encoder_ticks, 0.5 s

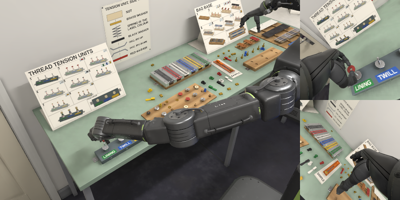R joints 35 91 -21 126 -103 71 -142, 442 -357 291, 0 0 -100, 100 0 0, 81, tips 13 -10 103, 18 89 104, 3 90 105, -11 90 102, -24 88 86. L joints 77 64 -100 48 130 -40 -35, 579 540 86, -1 -14 -99, -100 5 0, 9, tips 15 -24 90, 15 -53 91, 5 -37 56, -8 -34 50, -18 -34 46. Torso joints 778. Base. Camera -96 911 933, 54 -53 -65, -72 -69 -4
2445,3080,1813,3481,873,2859,433,81,13,-10,103,18,89,104,3,90,105,-11,90,102,-24,88,86,2921,2772,911,2593,3524,1595,1649,9,15,-24,90,15,-53,91,5,-37,56,-8,-34,50,-18,-34,46,778,0,0,2048

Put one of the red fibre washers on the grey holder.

2445,3080,1813,3481,874,2859,433,81,13,-10,103,18,89,104,3,90,105,-11,90,102,-24,88,86,2908,2762,920,2570,3534,1594,1632,0,14,-25,89,16,-49,90,5,-37,57,-8,-35,50,-18,-34,46,778,0,0,2048
